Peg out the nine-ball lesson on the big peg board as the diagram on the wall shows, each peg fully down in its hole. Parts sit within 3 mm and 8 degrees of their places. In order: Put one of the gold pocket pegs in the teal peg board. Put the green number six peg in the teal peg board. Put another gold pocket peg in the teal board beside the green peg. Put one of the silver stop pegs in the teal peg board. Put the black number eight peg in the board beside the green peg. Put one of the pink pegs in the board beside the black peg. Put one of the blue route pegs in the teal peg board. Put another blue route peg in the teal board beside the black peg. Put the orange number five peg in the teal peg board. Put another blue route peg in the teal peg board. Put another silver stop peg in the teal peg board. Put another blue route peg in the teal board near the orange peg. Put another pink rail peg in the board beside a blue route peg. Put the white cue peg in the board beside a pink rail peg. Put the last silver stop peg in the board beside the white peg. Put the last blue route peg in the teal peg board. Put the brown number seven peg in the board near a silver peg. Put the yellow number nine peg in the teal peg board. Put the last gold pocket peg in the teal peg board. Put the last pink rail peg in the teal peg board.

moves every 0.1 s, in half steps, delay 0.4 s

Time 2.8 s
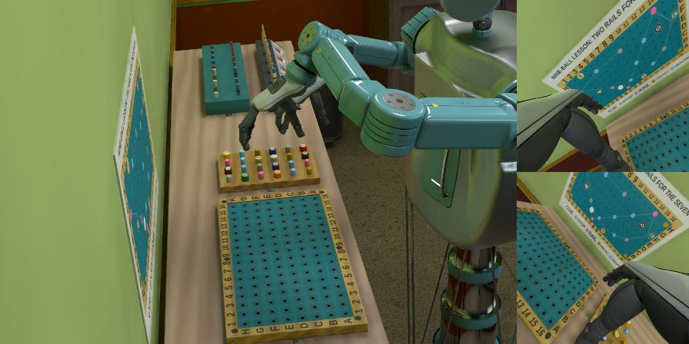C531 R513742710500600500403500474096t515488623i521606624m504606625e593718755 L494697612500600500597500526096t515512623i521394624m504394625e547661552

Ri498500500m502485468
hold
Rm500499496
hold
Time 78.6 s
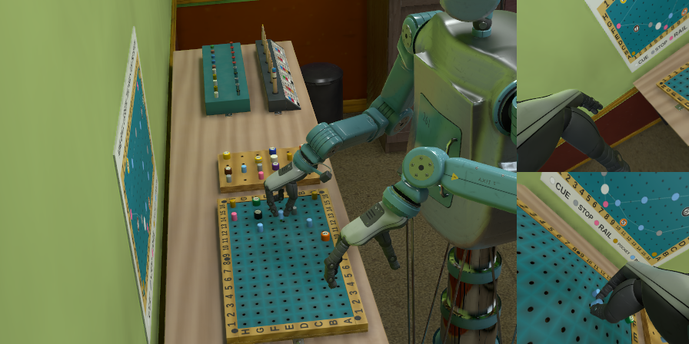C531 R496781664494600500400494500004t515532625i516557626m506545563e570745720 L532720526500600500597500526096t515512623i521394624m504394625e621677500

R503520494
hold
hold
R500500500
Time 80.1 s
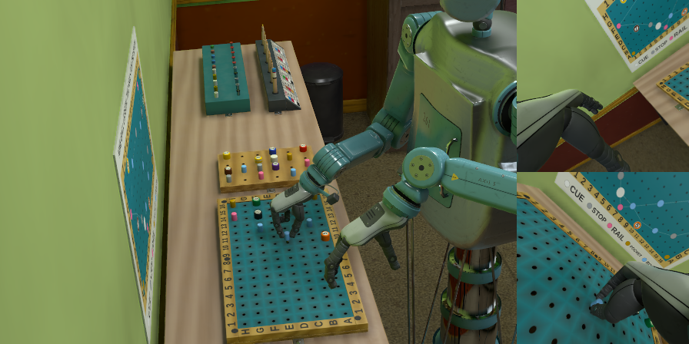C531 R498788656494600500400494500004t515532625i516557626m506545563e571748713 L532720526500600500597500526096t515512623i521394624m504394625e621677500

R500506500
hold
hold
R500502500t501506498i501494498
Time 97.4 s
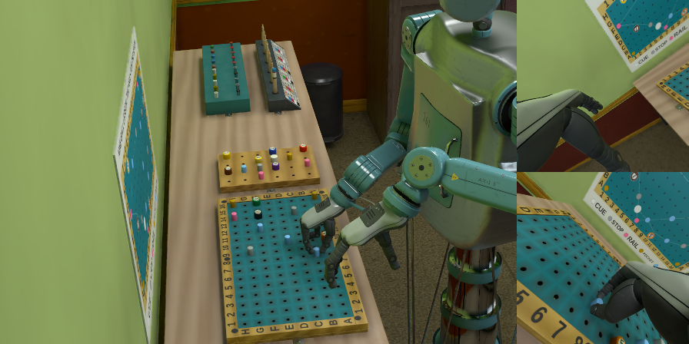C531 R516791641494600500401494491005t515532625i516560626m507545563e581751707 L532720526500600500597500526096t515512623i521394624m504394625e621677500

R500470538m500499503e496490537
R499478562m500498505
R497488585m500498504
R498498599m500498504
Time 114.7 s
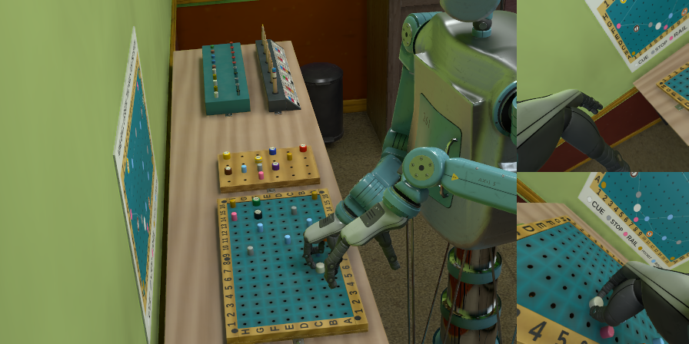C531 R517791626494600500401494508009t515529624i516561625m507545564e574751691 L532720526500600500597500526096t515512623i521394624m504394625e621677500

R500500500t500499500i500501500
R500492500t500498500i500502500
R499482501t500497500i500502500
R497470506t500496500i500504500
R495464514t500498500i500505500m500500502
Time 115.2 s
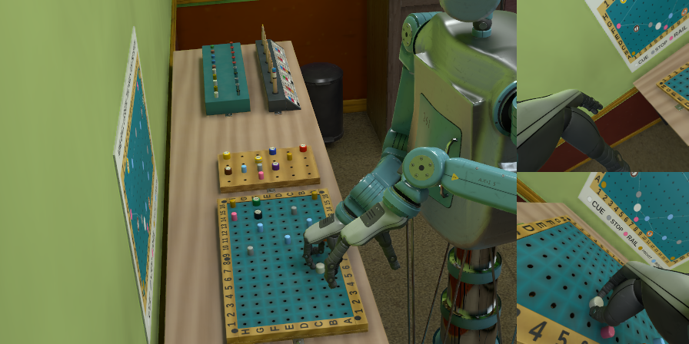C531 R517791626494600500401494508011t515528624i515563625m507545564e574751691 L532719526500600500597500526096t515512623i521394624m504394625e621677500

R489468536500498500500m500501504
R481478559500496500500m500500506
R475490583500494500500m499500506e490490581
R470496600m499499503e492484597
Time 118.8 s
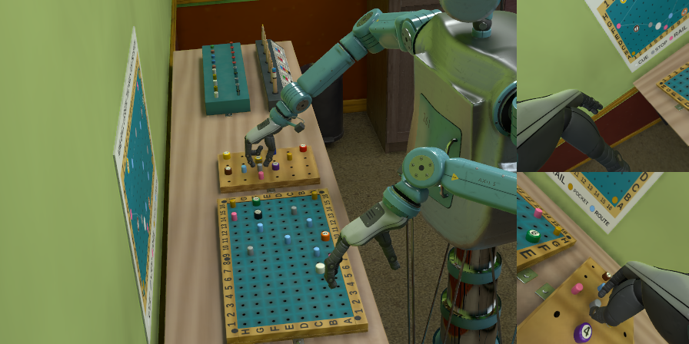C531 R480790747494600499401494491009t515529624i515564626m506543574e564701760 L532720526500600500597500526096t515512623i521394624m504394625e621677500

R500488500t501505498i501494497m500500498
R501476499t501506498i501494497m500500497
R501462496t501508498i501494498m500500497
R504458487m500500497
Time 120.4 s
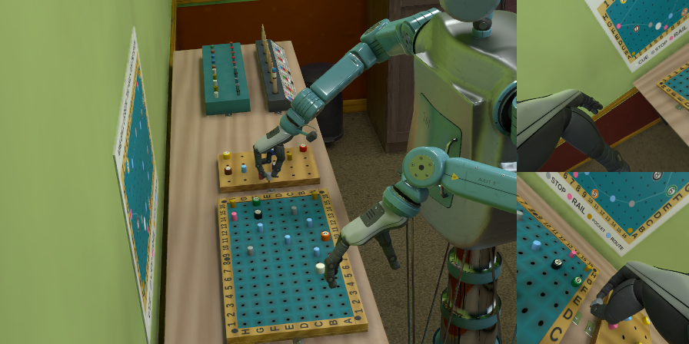C531 R489780710494600500401494491003t515533624i516558625m507544565e569712757 L532720526500600500597500526096t515512623i521394624m504394625e621677500

R524502394
R526502396
R526500396e486552421
R524500394e484546417
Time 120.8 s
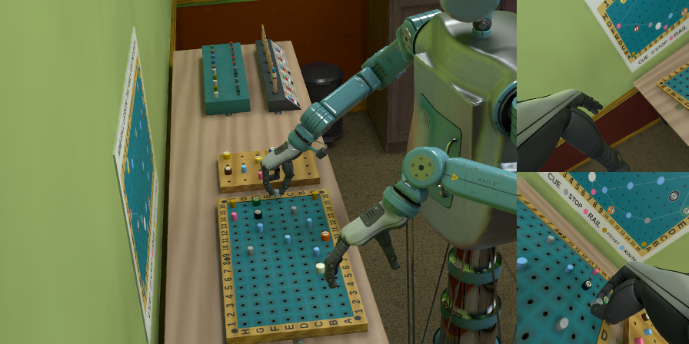C531 R494780688494600499401494492003t515533624i516558625m507544564e568728745 L532719526500600500597500526096t515512623i521394624m504394625e621677500

R524500394e488542413
R524502394e491538410
R526500396e492532408
R526500396e494526407
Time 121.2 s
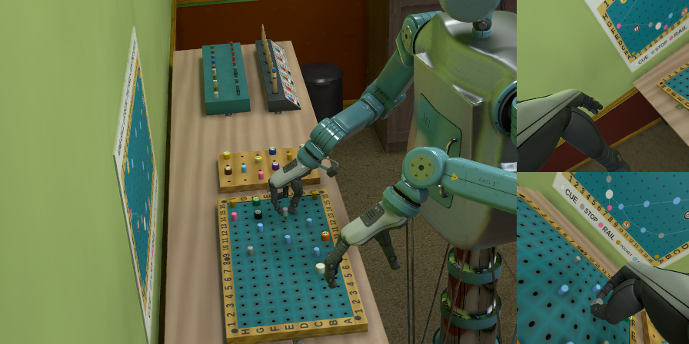C531 R499780666494600499401494491003t515533624i516558625m507544564e566740728 L532719526500600500597500526096t515512623i521394624m504394625e621677500

R524500394e494520407
R525502397
R521506410
R517512426
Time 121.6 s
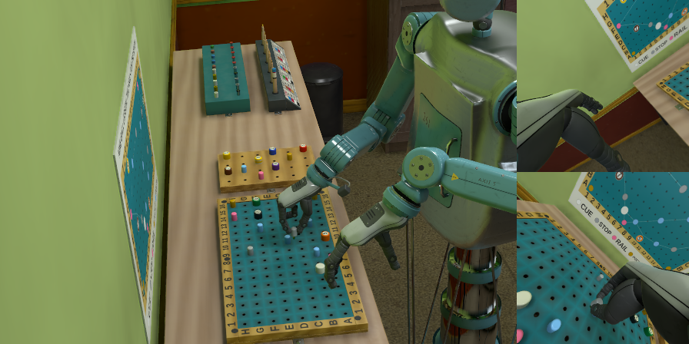C531 R504780644494600499401494491003t515533624i516558625m507544564e564747709 L532720526500600500597500526096t515512623i521394624m504394625e621677500

R512518449
R507522469
R504524484
R503520494
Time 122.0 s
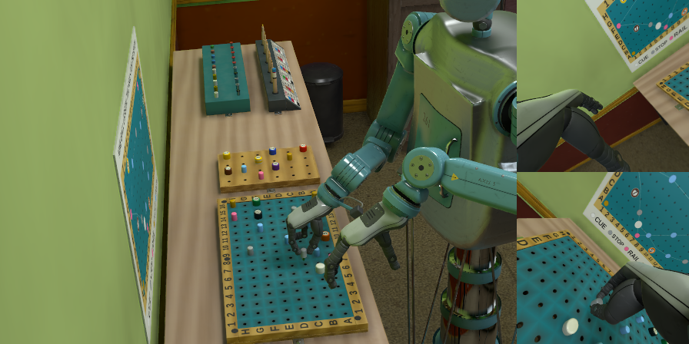C531 R508781623494600500401494491003t515533624i516558625m507544564e564749691 L532720526500600500597500526096t515512623i521394624m504394625e621677500

R501512499
hold
hold
hold
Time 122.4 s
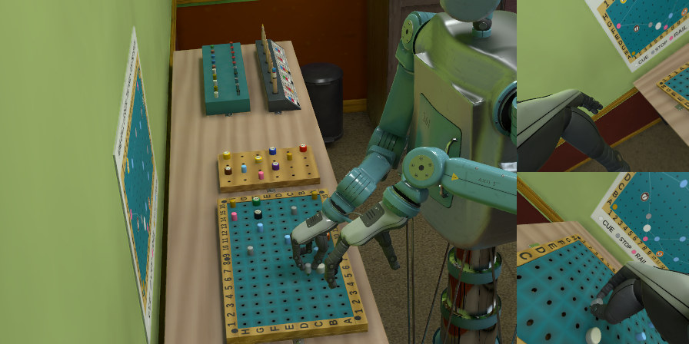C531 R510786617494600499401494491003t515533624i516558625m507544564e565749688 L532720526500600500597500526096t515512623i521394624m504394625e621677500

R500502500
R500504500
R499506501
R499506501
R500508500
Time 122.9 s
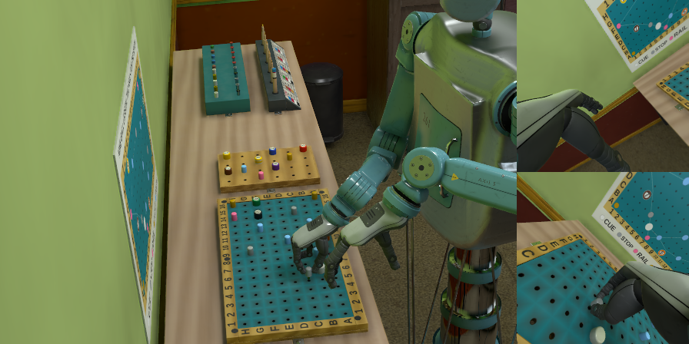C531 R510787617494600499401494491003t515533624i516558625m507544564e565749688 L532720526500600500597500526096t515512623i521394624m504394625e621677500

R500508500
R500508500
R500510500
R500510500
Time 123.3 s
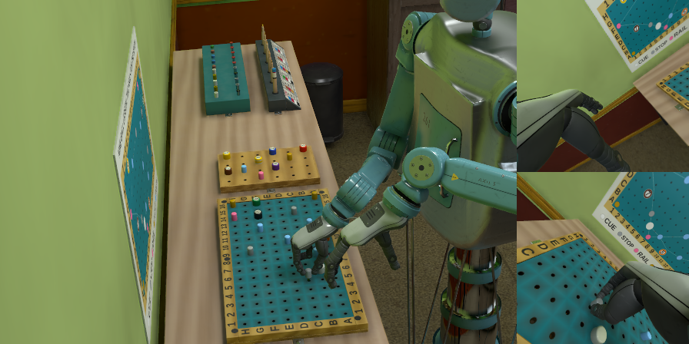C531 R510788617494600499401494491003t515533624i516558625m507544564e565749688 L532720526500600500597500526096t515512623i521394624m504394625e621677500

hold
hold
R500500500t500507498m500501500
R500502500t500504499i500497499
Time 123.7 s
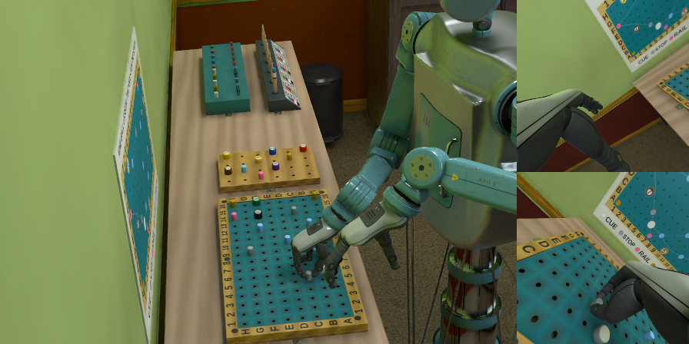C531 R510790617494600499401494491003t515533624i516558625m507544564e565749688 L532720526500600500597500526096t515512623i521394624m504394625e621677500

R500504500t500499500i500501500m500499500
R500504500m500499500
R500500500t500498500i500501500
R500490500t500498500i499502500
R500480500t500497500i499503500e490496502
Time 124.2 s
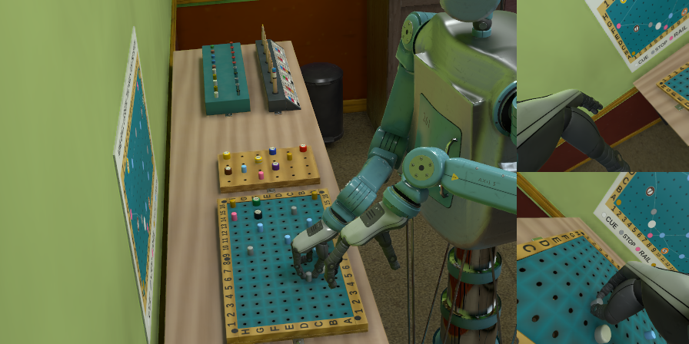C531 R510791617494600499401494491004t515532624i516558625m507545564e566749688 L532720526500600500597500526096t515512623i521394624m504394625e621677500

R497470506t500495500i499507500m500500502
R495464514t501497500i500506500m500500507
R489470536t500499500i500504500m500500505
R481478559
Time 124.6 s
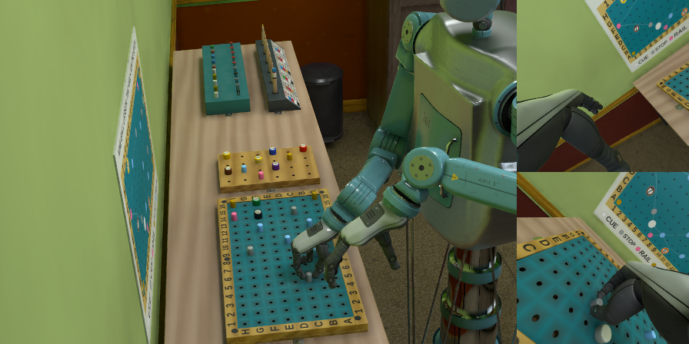C531 R510790617494600499401494491007t515530624i515560625m507544564e565749688 L532720526500600500597500526096t515512623i521394624m504394625e621677500

R475490583m500500502
R468496599
R466500605m500500502e493484592
R466500605m499500502
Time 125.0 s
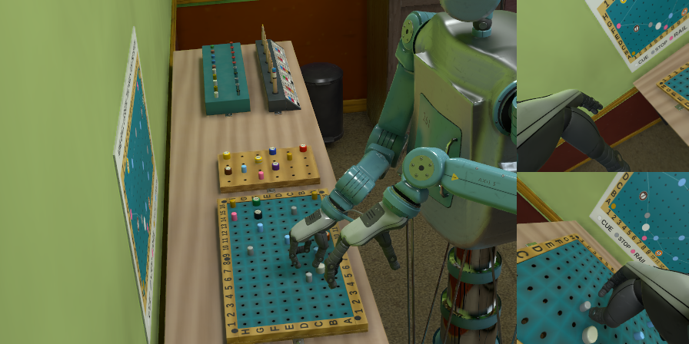C531 R508783622494600499401494491013t515527624i515567625m507544569e564749694 L532720526500600500597500526096t515512623i521394624m504394625e621676500

R466502605m499500502
R466500605m500500502
R466500605m500500502
R466502605e500454582
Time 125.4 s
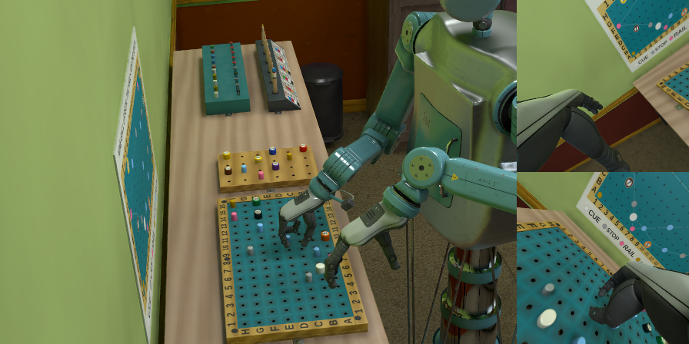C531 R502782643494600499401494491013t515527624i515567626m507543571e563746713 L532720526500600500597500526096t515512623i521394624m504394625e621677500

R466502605
R466500605
R466500605
R466500605
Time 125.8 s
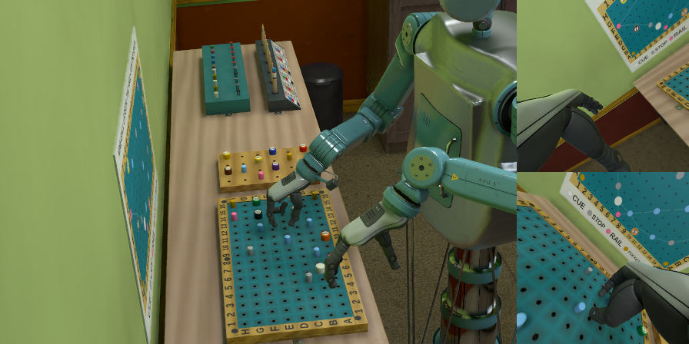C531 R495782665494600499401494491013t515527624i515567626m506543573e564738730 L532719526500600500597500526096t515512623i521394624m504394625e621677500

R466502605
R466502605
R467500606
R467500606
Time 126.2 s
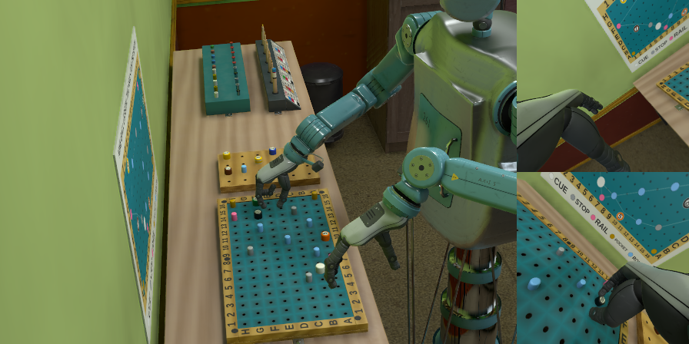C531 R488783687494600499401494491013t515527624i515567626m506543574e565727745 L532720526500600500597500526096t515512623i521394624m504394625e621677500

R466500605
R467502603
R467502603
R468502602
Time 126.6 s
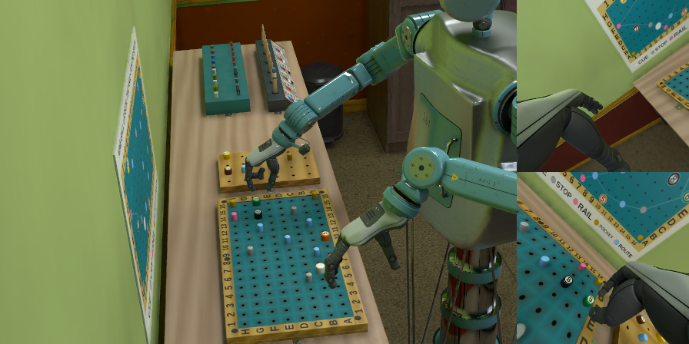C531 R481783709494600499401494491013t515527624i515567626m506543574e565715754 L532720526500600500597500526096t515512623i521394624m504394625e621677500

R469504592
R474508575
R483514550
R490514529
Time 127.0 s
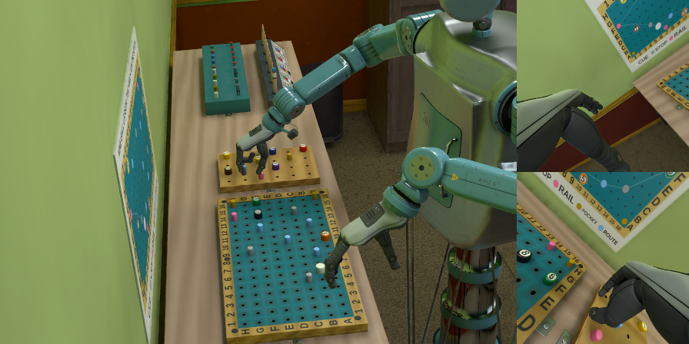C531 R474783731494600499401494491013t515527624i515567626m506543574e562706758 L532720526500600500597500526096t515512623i521394624m504394625e621677500

R496510513
hold
hold
hold
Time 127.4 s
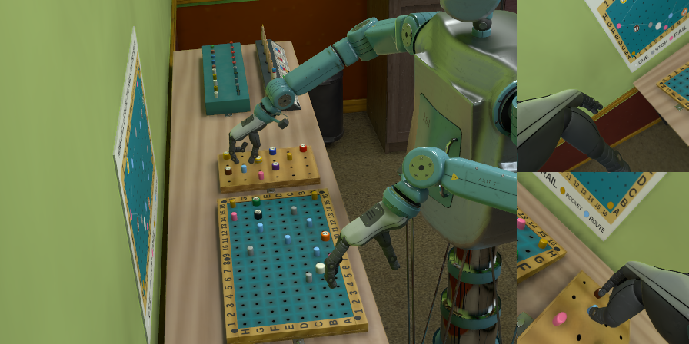C531 R469785745494600499401494491013t515527624i515567626m506543574e559705757 L532720526500600500597500526096t515512623i521394624m504394625e621677500

hold
R501514499t500502500i500497500
R501528499t500504500i500495500
R500526500t500504500i500494500
R499518499t500504500i500494500
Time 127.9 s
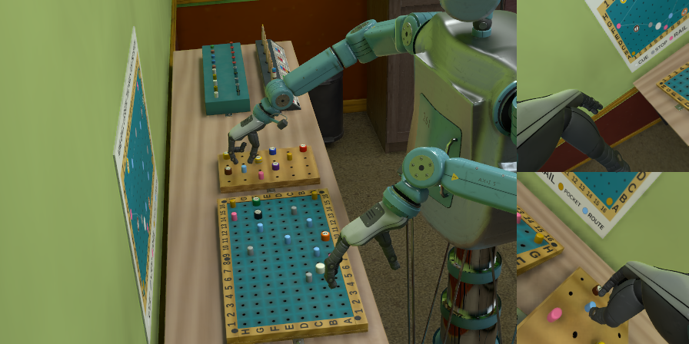C531 R469786746494600499401494491013t515527624i515567626m506543574e559705757 L532720526500600500597500526096t515512623i521394624m504394625e621677500

Rt500504500i500494500
Rt500504500i501494500
Rt500499500i500498499
R501498501t500504499i501495498m500500499
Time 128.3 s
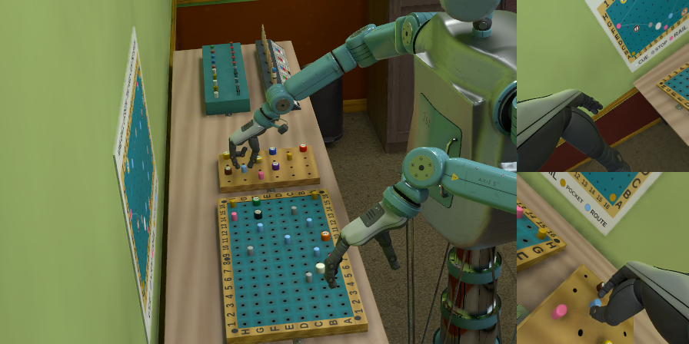C531 R469790746494600499401494491007t515531624i515562626m506543574e558709755 L532720526500600500597500526096t515512623i521394624m504394625e621677500

R501488501t501507498i501493497m500500497
R500476500t501508498
R500462494t501508498m500500497
R499458486m500500497
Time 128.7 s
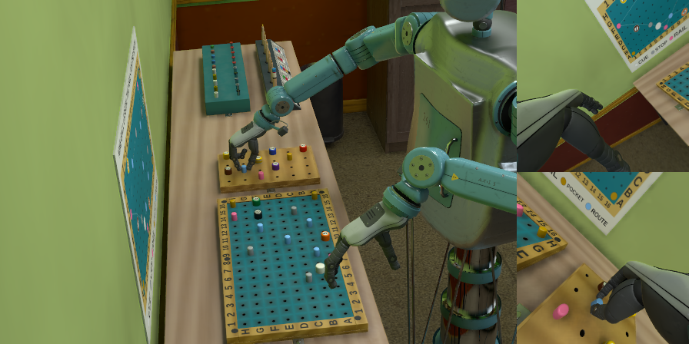C531 R469791746494600499401494491005t515531625i516558626m506543574e558709755 L532720526500600500597500526096t515512623i521394624m504394625e621677500

R503464465m500500497
R506472438m500500497
R508486415
R506494399m500500497e498532485
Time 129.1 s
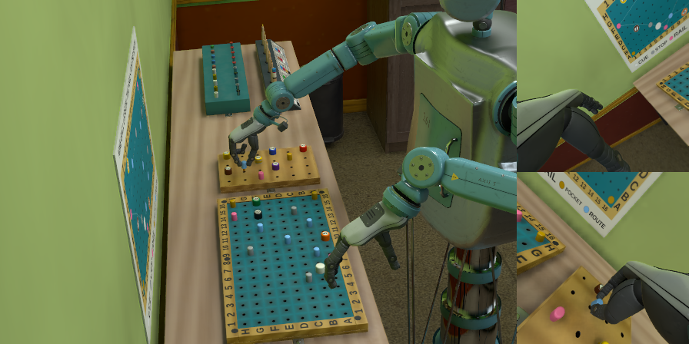C531 R469785745494600499401494491003t515532624i516557625m506544570e559704757 L532720526500600500597500526096t515512623i521394624m504394625e621677500

R506500394
R507500392
R509500394m500501498
R509500394
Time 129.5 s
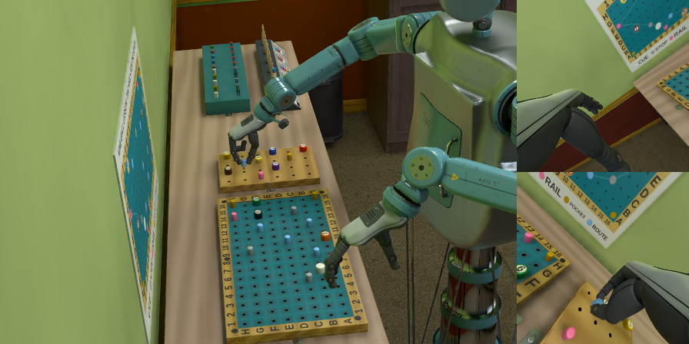C531 R470780731494600499401494491003t515532624i516557625m506544567e560707756 L532720526500600500597500526096t515512623i521394624m504394625e621676500

R509500394
R507500392
R509502394
R509502394
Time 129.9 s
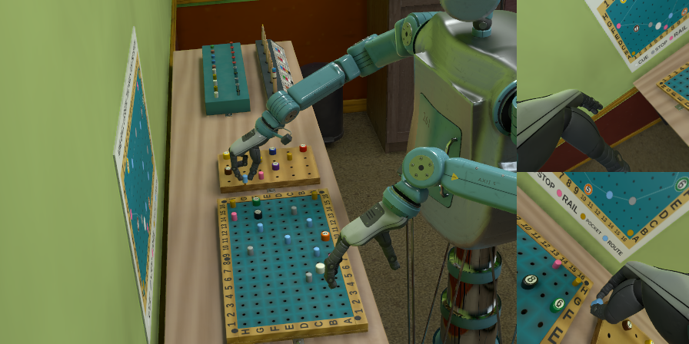C531 R472780709494600499401494491003t515532624i516558625m506544565e558718749 L532720526500600500597500526096t515512623i521394624m504394625e621676500

R509500394e475540433
R509500394e473536429
R508500395e475534425
R509500394e477530419
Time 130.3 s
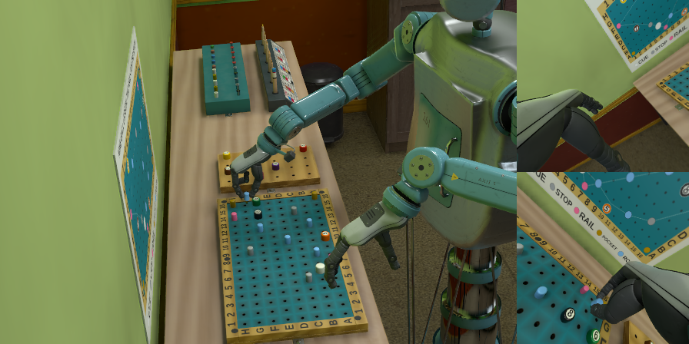C531 R473780686494600499401494491004t515532624i516558625m506545564e554729736 L532720526500600500597500526096t515512623i521394624m504394625e621676500

R509500394
R509500394
R508500395
R508500395
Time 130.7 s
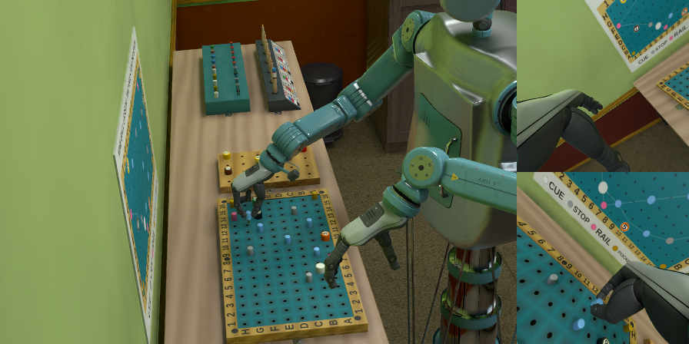C531 R475780664494600499401494491004t515532624i516558625m506545564e549736720 L532720526500600500597500526096t515512623i521394624m504394625e621677500

R509500394
R508502395e484496411
R507506408
R506512426
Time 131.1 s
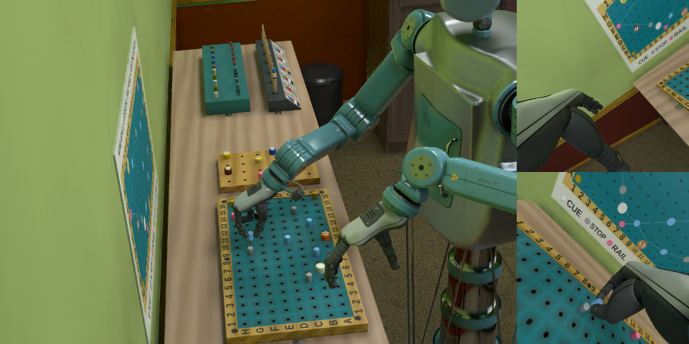C531 R476780641494600499401494491004t515532624i516558625m506545564e545740702 L532720526500600500597500526096t515512623i521394624m504394625e621677500

R505518447
R503522467
R502524483
R501520493
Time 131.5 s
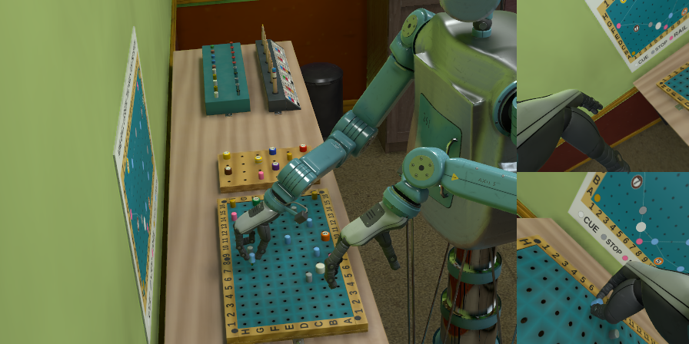C531 R478781621494600500401494491004t515532624i516558625m506545564e543739685 L532720526500600500597500526096t515512623i521394624m504394625e621677500

R501512499
hold
hold
hold
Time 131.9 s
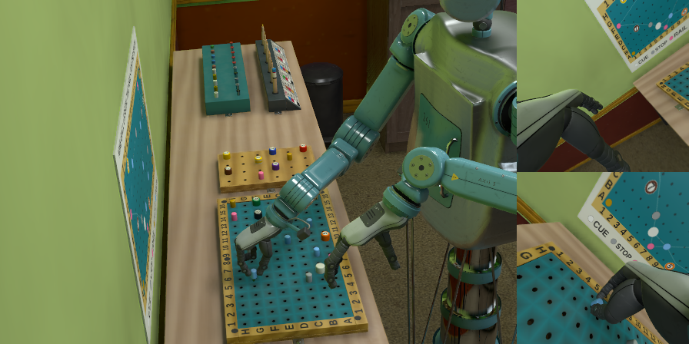C531 R478786614494600499401494491004t515532624i516558625m506545564e544738680 L532720526500600500597500526096t515512623i521394624m504394625e621677500

R500502500
R500504500
R500506500
R500508500
R500508500
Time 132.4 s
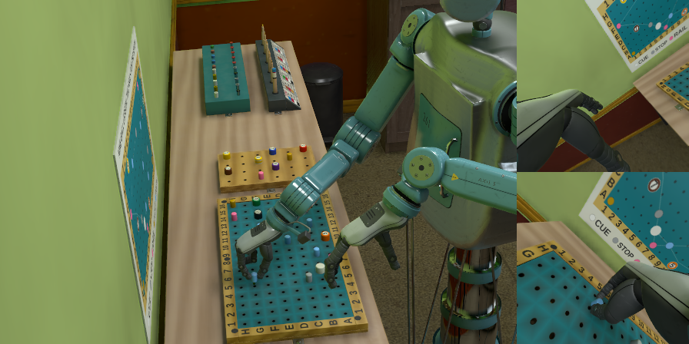C531 R478787614494600499401494491004t515532624i516558625m506545564e544739680 L532720526500600500597500526096t515512623i521394624m504394625e621677500

R500506500
R500508500
R500510500t502508498i501494499
R500510500
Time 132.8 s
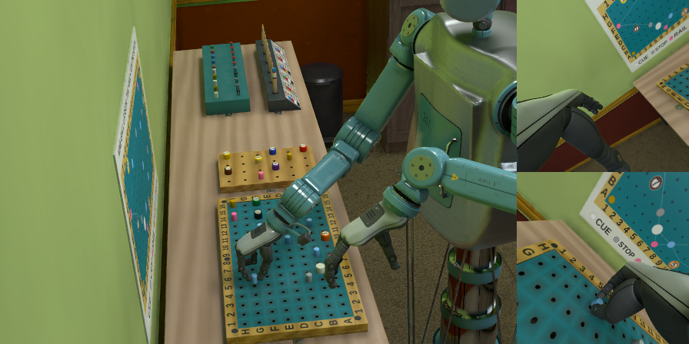C531 R478788614494600499401494491004t515532624i516558625m506545564e544739680 L532720526500600500597500526096t515512623i521394624m504394625e621677500

R500506500
hold
hold
R500502500t500505498i500495498
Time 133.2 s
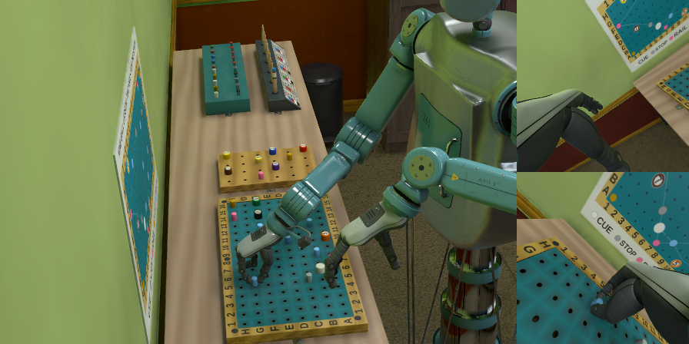C531 R478790614494600499401494491003t516533624i516558626m506545564e545739679 L532720526500600500597500526096t515512623i521394624m504394625e621677500

R500504500t500501500i500499500
Rt500499500i500501500
R500500500t500499500i500501500
R500492500t500498500i500502500
R500480503t500497500i500503500
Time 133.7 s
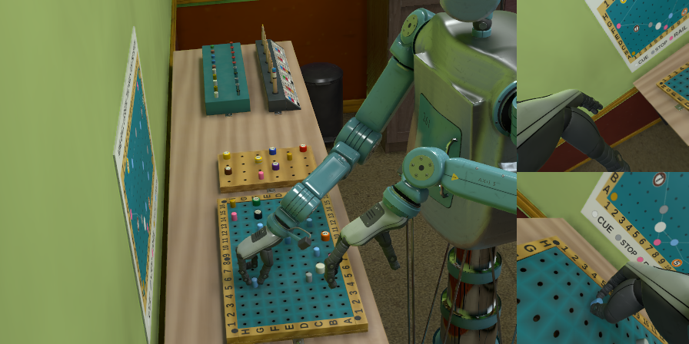C531 R478791614494600499401494491003t516533624i516559626m506545564e545739679 L532720526500600500597500526096t515512623i521394624m504394625e621677500

R499468507t500494500i499508500m500500502
R498464514t500491500i500510499m500501504
R494470536501502499500t500494500i500508499m500499506
R489478561501504499500m500500504e493502551
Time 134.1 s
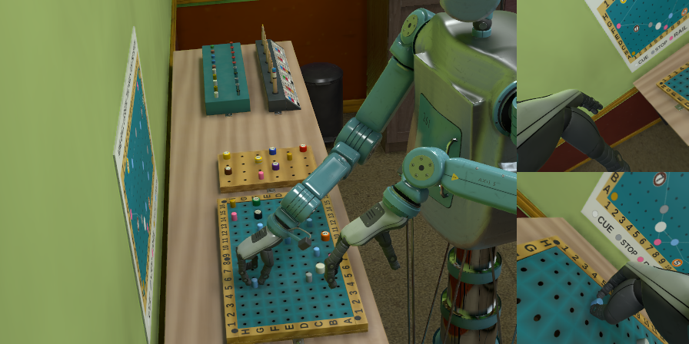C531 R478790614494600499401494491007t516531624i516560626m506545564e545739680 L532720526500600500597500526096t515512623i521394624m504394625e621677500

R485488584500504500500e497502571
R484498600500504500500m500499505e503502582
R484502605500504500500i500499500
R483502607500504500500
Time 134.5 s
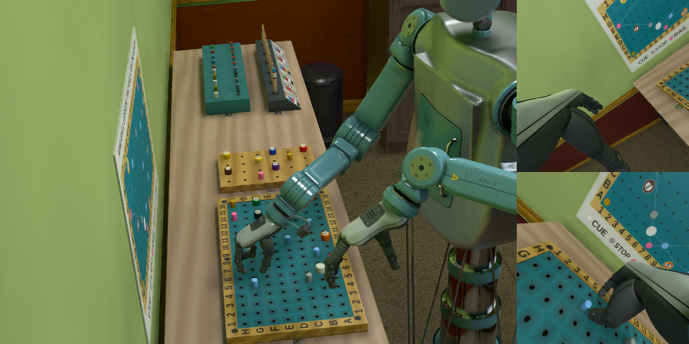C531 R478783620494600500400494492019t516523624i516570625m506544569e544739686 L532720526500600500597500526096t515512623i521394624m504394625e621677500

R481500605500504500500
R481500605500506500500
R481500605
R483502607500504500500e511476576
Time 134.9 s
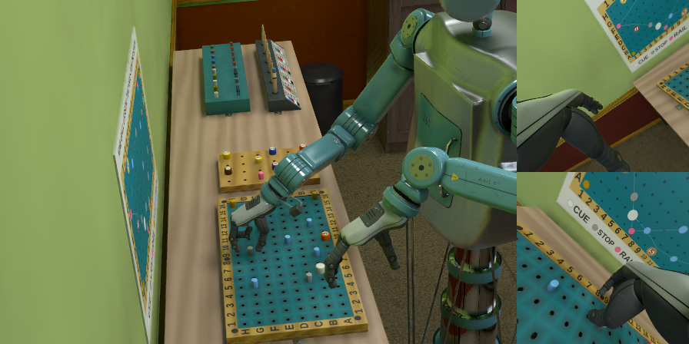C531 R474782640494600500400494495019t516523624i516571625m506543574e545739704 L532720526500600500597500526096t515512623i521394624m504394625e621676500

R483502607500504500500e511472573
R483502607500504500500e512472569
R481500605500504500500e514470562
R481500605500504500500e513468559
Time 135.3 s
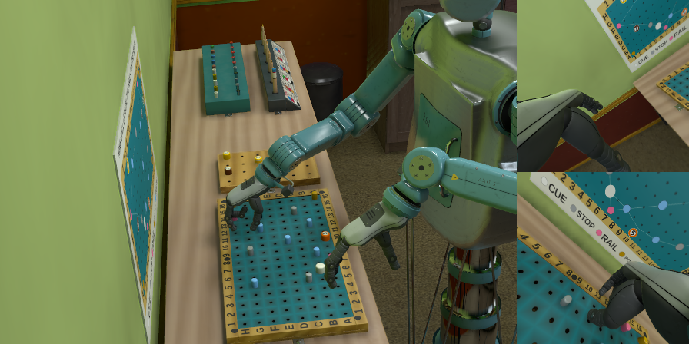C531 R471782663494600500400494498019t516523624i516570625m506543574e548736720 L532720526500600500597500526096t515512623i521394624m504394625e621676500

R481500605500504500500e512466555
R484502605501504499500e512464549
R483500607500506500500e510464545
R483502607
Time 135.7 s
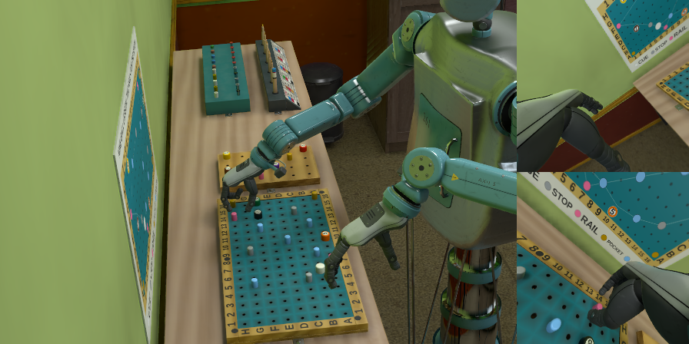C531 R467783685494600500400494501019t516523624i516570625m506543574e551730733 L532719526500600500597500526096t515512623i521394624m504394625e621676500

R483500607500504500500
R483500604500504500500
R481500605501504501500
R483502604501504501500
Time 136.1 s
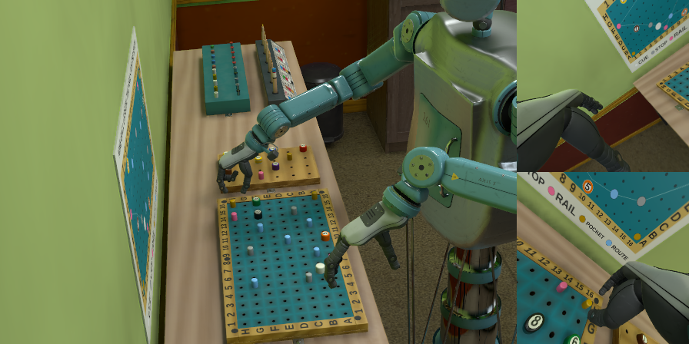C531 R464783708494600500400494505019t516523624i516570625m506543574e554722743 L532720526500600500597500526096t515512623i521394624m504394625e621677500

R485504593500504500500
R487510575
R491514551
R495514531
